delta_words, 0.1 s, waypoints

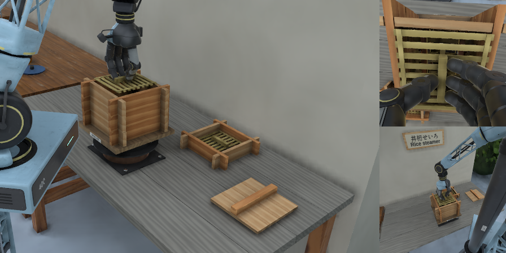R -184 534 1379, 0 100 -2, -66 1 75, 9, tips 0 -18 175, 30 14 177, 0 14 178, -30 14 178. Base. Camera 847, 3 46 89, 100 -6 0

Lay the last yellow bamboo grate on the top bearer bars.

R down 15 tipaway 1 close 9t500511496i500494498m500495498r500494498 B500500500
